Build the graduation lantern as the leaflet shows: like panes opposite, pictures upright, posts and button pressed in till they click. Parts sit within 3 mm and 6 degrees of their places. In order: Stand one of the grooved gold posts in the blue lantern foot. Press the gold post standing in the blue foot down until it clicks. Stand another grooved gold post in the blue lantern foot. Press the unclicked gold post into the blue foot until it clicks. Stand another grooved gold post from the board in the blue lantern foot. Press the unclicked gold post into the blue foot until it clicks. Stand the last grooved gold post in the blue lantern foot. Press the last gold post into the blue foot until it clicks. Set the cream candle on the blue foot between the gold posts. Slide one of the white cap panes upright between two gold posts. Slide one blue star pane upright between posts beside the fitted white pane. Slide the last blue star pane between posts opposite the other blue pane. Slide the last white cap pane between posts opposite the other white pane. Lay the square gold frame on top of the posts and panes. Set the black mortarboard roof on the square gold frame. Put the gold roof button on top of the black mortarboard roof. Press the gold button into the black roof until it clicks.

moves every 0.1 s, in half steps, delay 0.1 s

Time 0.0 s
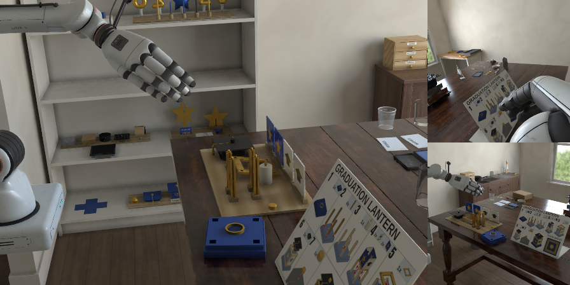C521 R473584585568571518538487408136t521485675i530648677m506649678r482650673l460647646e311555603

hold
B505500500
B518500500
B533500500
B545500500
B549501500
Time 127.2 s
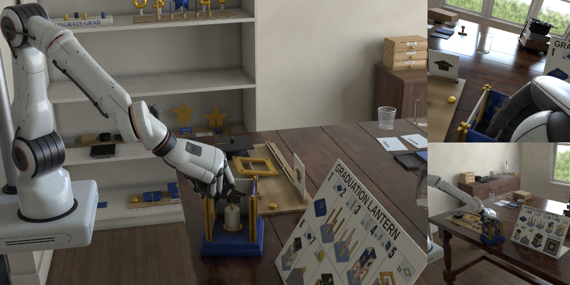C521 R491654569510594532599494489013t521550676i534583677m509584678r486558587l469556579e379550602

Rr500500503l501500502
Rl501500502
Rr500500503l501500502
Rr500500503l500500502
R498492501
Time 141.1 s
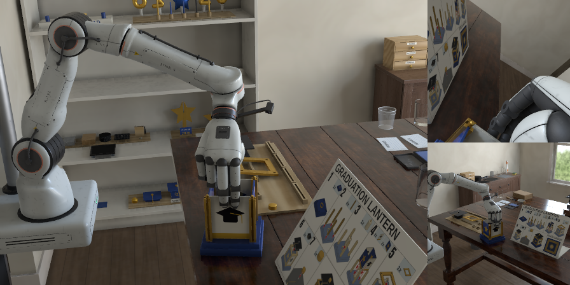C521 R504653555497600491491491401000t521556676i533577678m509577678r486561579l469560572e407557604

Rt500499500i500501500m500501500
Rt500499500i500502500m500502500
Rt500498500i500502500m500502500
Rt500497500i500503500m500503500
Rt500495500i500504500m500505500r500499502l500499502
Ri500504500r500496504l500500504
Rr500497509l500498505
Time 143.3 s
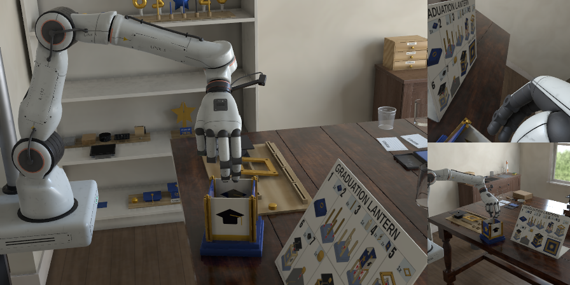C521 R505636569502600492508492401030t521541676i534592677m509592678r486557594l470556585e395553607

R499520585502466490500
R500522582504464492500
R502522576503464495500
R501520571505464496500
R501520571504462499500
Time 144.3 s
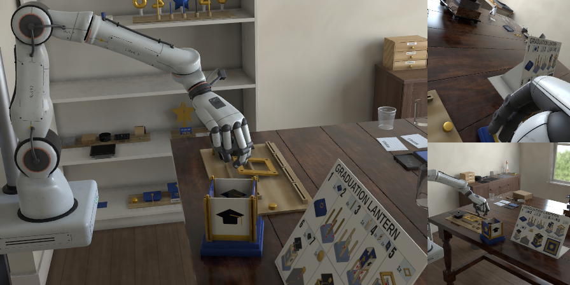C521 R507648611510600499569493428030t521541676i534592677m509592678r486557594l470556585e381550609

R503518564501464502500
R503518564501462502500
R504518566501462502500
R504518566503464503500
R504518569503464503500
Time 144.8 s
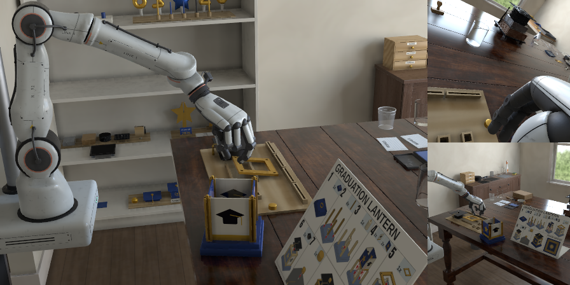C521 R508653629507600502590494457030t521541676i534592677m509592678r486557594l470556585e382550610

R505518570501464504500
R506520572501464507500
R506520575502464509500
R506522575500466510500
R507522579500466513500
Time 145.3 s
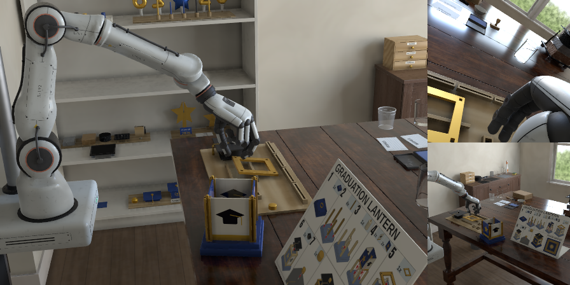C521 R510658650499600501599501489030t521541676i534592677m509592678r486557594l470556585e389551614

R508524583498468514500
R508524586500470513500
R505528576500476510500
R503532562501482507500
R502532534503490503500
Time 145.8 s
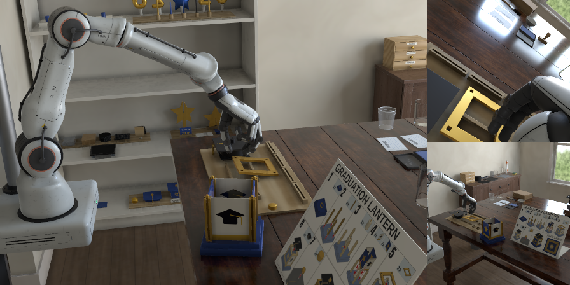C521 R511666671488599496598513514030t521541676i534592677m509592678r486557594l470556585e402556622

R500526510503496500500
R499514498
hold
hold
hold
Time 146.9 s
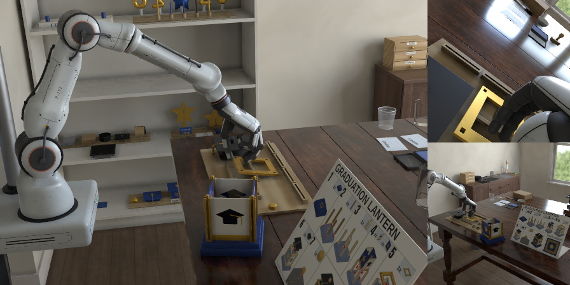C521 R512675672487599497598513516030t521541676i534592677m509592678r486557594l470556585e407559625

R497520497502498499500
R496508498
hold
R499498498
Rt500503500i500499500m500498500
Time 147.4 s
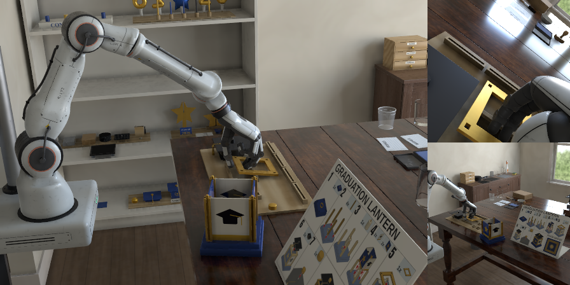C521 R512679672488599498598513517030t521541676i534592677m509592678r486557594l470556585e408559625

Rt500505500i500497500m500496500
Rm500496500
Rt500504500i500497500m500495500
Rt500503500i500497500m500496500
Rt500503500i500497500m500501500
Rt500499500i500497501m500501500
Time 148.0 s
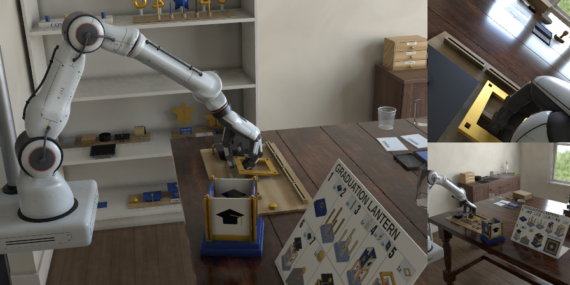C521 R512679672488599498598512516020t521546677i534588678m509587678r486557594l470556585e408559625

Ri500497501
Rt501507498i499498499m500496499r500500499l500500499
Rt502521494i498493497m500490496r500500496l500500496
Rt503532489i498487495m499485494l501500496
Rt503533488i498485495m499484493r500500496l501501496
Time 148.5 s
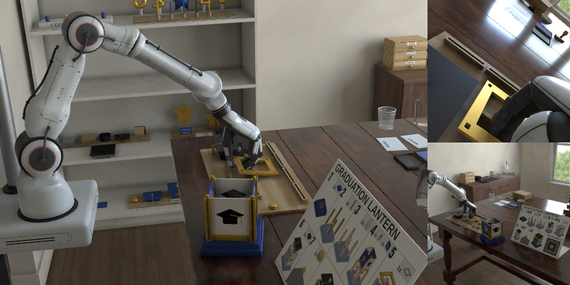C521 R512679672488599498598513516017t521548676i533587678m509586678r486557592l470556583e408559625

R499496498i498484494m499483493r500500496l501501496
R499484498r500500496
R499472498r500501496l500501497
R499466498r500501496l500501497
R497470497
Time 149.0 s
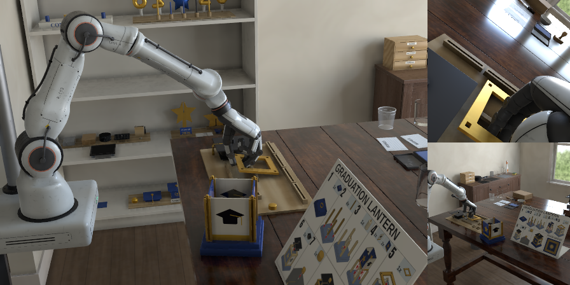C521 R512676672488599498598512516016t521549676i534586677m509586678r486557586l470557577e406558624

R499480498m498483492r500501496l500501497
hold
hold
Rr499502498l500501498
R497494497
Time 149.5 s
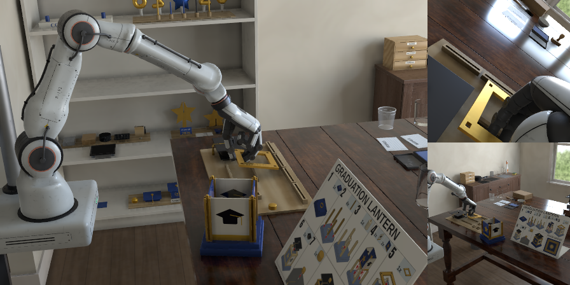C521 R512673672488599498598513516016t521549676i534586677m508586678r486559581l469559573e406558624

R497486497
R497472493500502497500
R494452479501502494500
R490438462502502493500
R485436440504504489500
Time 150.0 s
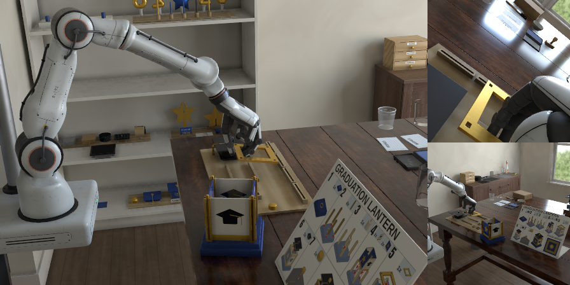C521 R511663668491600499598509515016t521549676i534586677m508586678r486560580l469559572e399555620

R482444420504506486500
R479454409503506485500
R478462402503506485500
R478470405501506489500
R479476404499508493500
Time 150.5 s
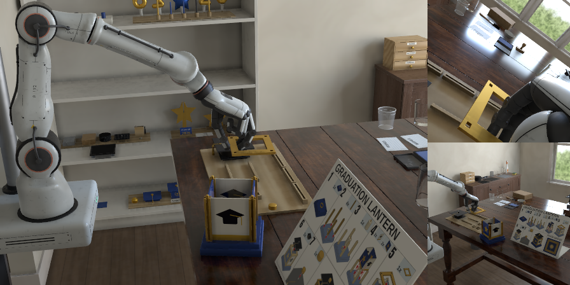C521 R506652644505600503599495510016t521549676i534586677m508586678r486560580l469559572e379550609

R479478404497508497500
R482476404496508498500
R481474403497508497500
R481476403497506497500
R479476401496506498500
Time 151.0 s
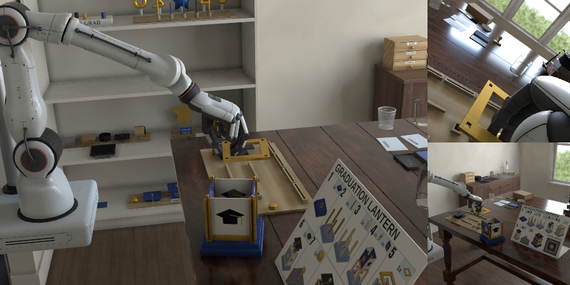C521 R501646618509600501600491502016t521549676i534586677m508586678r486560580l469559572e365549607

R481476403496508498500
R482478404497508500500
R482478401497508503500
R484476400495506504500
R484476400497506505500
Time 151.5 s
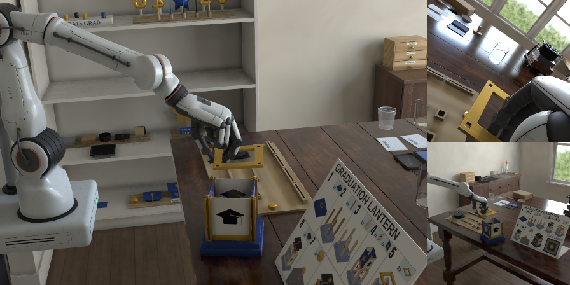C521 R495639591509600499599491496016t521549676i534586677m508586678r486560580l469559572e360550610

R485484404498506507500
R484494410498506507500t502532487i498486495r500501499
R488514430
R491528451498502501500
R496532475
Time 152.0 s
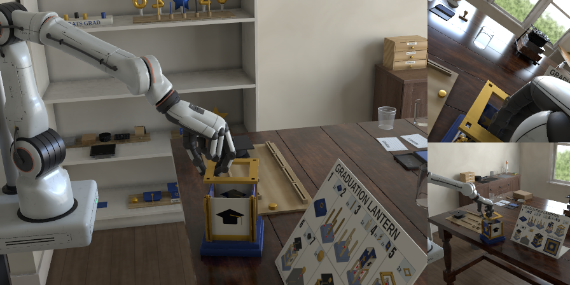C521 R491641570505600499600494492016t521549676i534586678m508586678r486561579l469559572e365549610

R498526491
R500514500m500482491
hold
hold
hold
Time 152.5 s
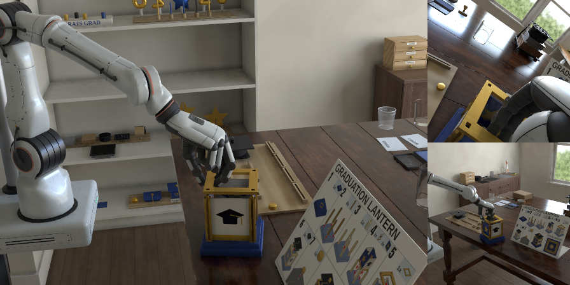C521 R491644569505600498600495492016t521549676i534586678m510586678r486561579l469559572e366549609

hold
hold
R501500502
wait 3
R497502500499504498500
R496504501499506498500
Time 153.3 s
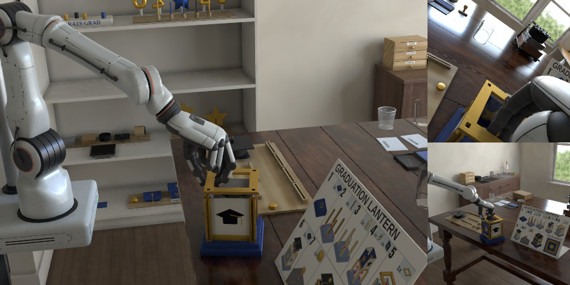C521 R491645569505600498599495491016t521549676i534586678m510586678r486561579l469559572e366549609

R497506503499504498500
R498506501
R497508500
R499508498
R500508500
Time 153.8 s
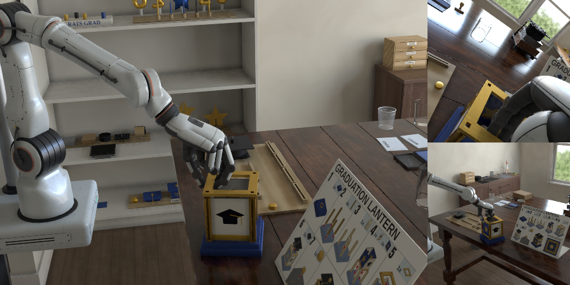C521 R491647570506600497599494489016t521549676i534586678m510586678r486561579l469559572e366549610

R500506500
R498504501
hold
hold
Rt502524492i498490497m498485494
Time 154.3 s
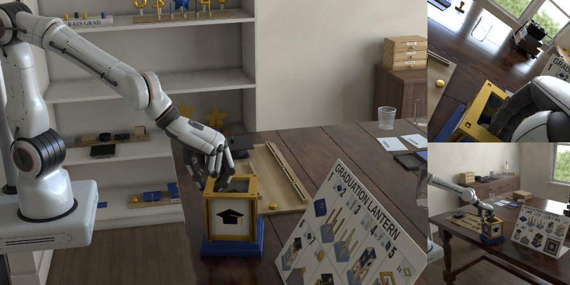C521 R491648570506600497599494489016t521549676i534586678m510586678r486561579l469559572e366549609

Rt501508498i499496499m499495498
Rt500499500i500501500m500501500
Rt500499500i500501500m501501500
Rt500499500i500502500m501502500
Rt500498500i500502500m500502500
Rt500494500i500506500m500505500r500499502l500499502
Rt500492500i500506500m499505500r500496504
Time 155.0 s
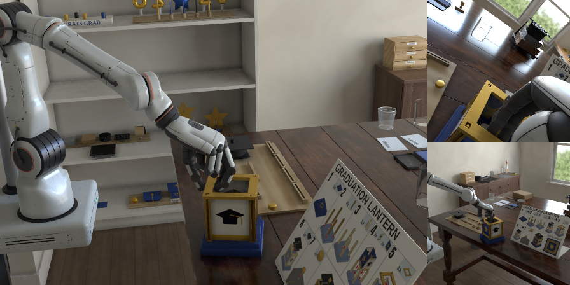C521 R491648570506600497599494489022t521546676i534589678m510589678r486561579l469559572e366549609

Rt500494500i500503500r500497509l501497507
Rr500499506l501498504
Rr500500504l501498508
R499498498r500500503
R499496498l501499506
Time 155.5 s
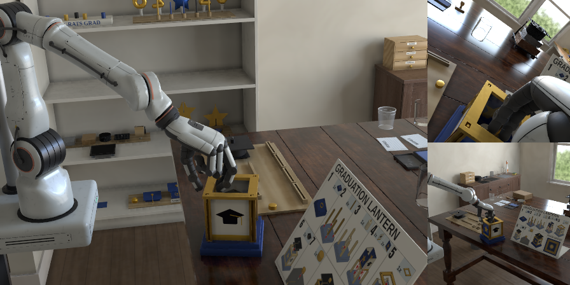C521 R491648570506600497599494489033t521539676i534593678m509594678r486557588l469556580e366549609

R500486500r500500503
R499474506500498500500t501502500i500498500m500497499r500500504
R501462530499494498500t501504500
R505458557499488496500t502514497i499494499m500492498r500500499l500501497
R506472585498482491500t500501500i500499500m500499500r500500501l501500500
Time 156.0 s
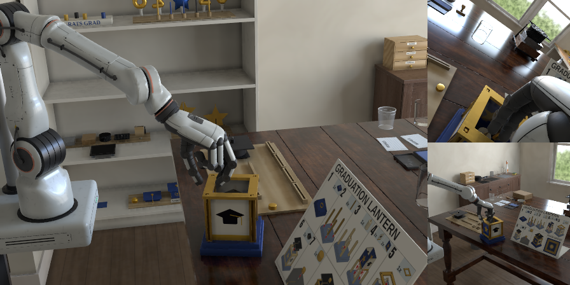C521 R492642574507600496599493492028t521542676i534592678m509591677r486557593l470555585e362550611

R506496597498478488500t501510498i499494499m500495499r500500498l500500498
R506510603500474484500t499494502i500502501m500503501r500500502l500500502
R506512600502472483500l500500501
R505512596502472486500
R507512592501472489500
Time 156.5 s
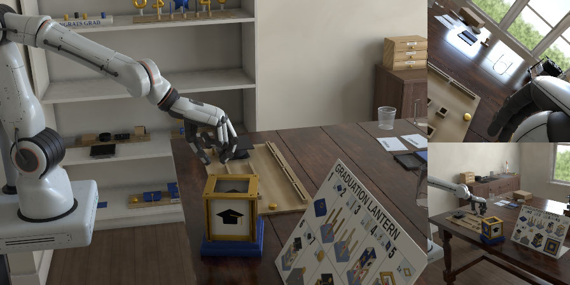C521 R494641600520598497597481515026t521544677i533590678m509590678r486557593l469555585e355551610

R507514595501468492500
R508514599502466493500
R510514602502464496500
R511514604502464499500
R510512602502464499500
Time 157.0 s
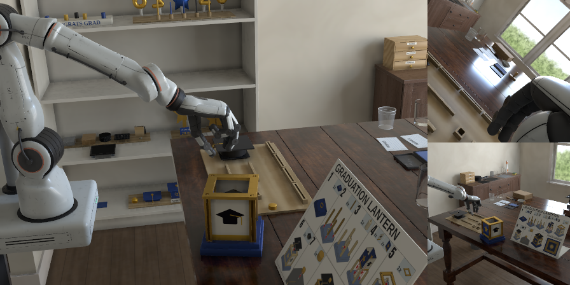C521 R498645627525597502587476544027t521542677i533591678m509591678r486557594l470555585e362550607

R510512602500462497500
R510512602500462497500
R510512602499464498500
R510512602500464500500
R511512604498464501500
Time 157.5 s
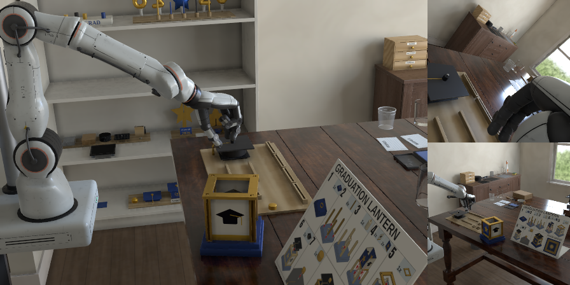C521 R501649656524597508566478571027t521542677i533591678m509591678r486557594l470555585e378549608

R513514605497466505500
R513512605496468511500
R514512607494470515500
R514512604493472516500
R513514602494474515500
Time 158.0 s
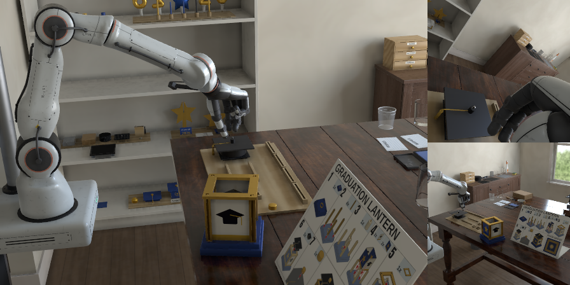C521 R505653685511599507543489590027t521542677i533591678m509591678r486557594l470555585e400555618

R513514600494478512500
R509518585496482508500
R506522565499488506500
R502524534501494502500
R502524512
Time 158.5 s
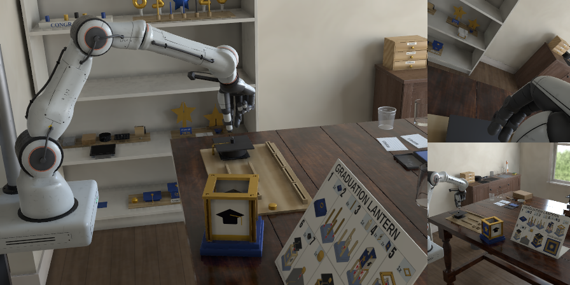C521 R507658708501600502528498596027t521542677i533591678m509591678r486557594l470555585e415564629

R500514500
hold
hold
hold
hold
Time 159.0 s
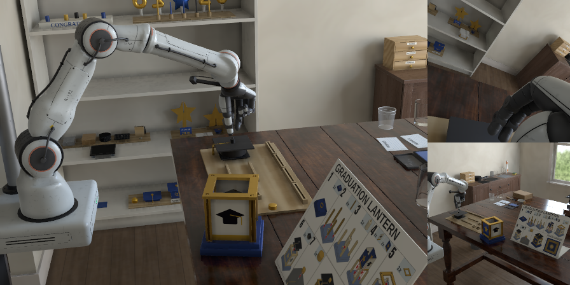C521 R508661708501600503528497596027t521542677i533591678m509591678r486557594l470555585e415564630

hold
R498498494
hold
R497496497
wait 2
R497508497
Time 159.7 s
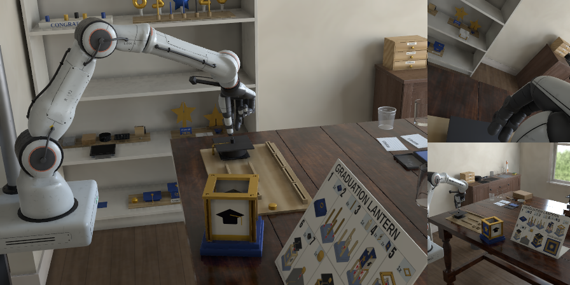C521 R507661708501600503528497596027t521542677i533591678m509591678r486557594l470555585e415564629

R497520497
R499532496
R499538496
R497532497
R499518498
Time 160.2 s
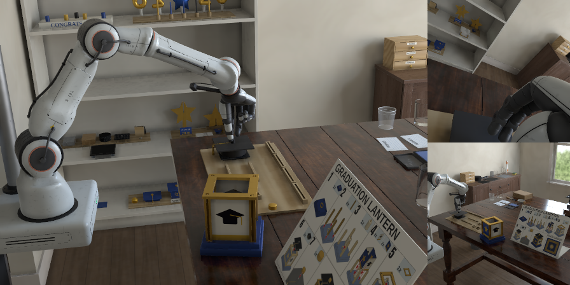C521 R507669708501600502528497596027t521542677i533591678m509591678r486557594l470555585e417566630

R499506498
hold
hold
Rt500506500i500494500m500495500
hold
Rt500506500i500494500m500495500
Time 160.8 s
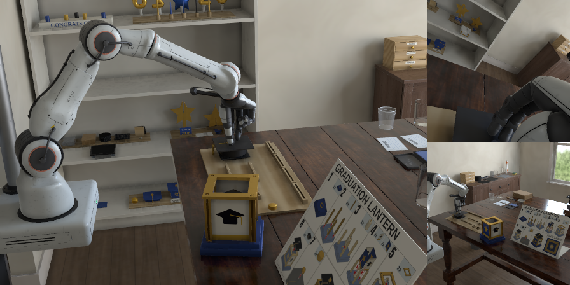C521 R507670708501600502528497596023t521544677i533588679m509589678r486557594l470555585e418566631

Rt500505500i500494500m500495500
Rt500505500i500494500m500495500
Rt500506500i500493500m500495500
Rt500506499i500493499m500495500
Rt500502499i500499499m500495500
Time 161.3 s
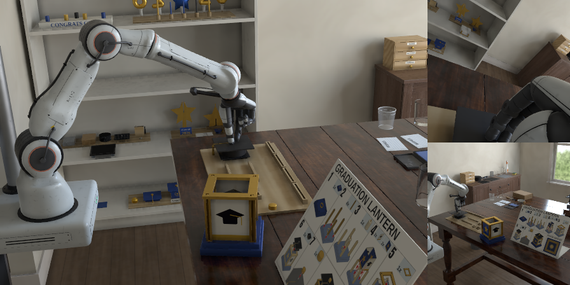C521 R507670708501600502528497596009t521551677i534580679m509581678r486557594l470555585e418566631

Rt500506498i499496498m500498499
Rt501513496i499494498m499496497r500500497l501501497
Rt502519494i498490497m499494496r500500496l501501496
Rt502519494m499493496r500500496
R499492498r500500496l501501496
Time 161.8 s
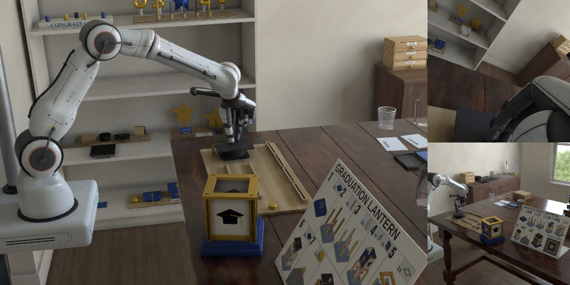C521 R507670708501600502528497596004t521553676i534578678m508579677r486557590l470556582e418566631

R499482498r500500496
R497472497i498490496r500500496l501501497
R497468497r499501496l500501497
R499474498
R499486498i497491497r500501496l500501497
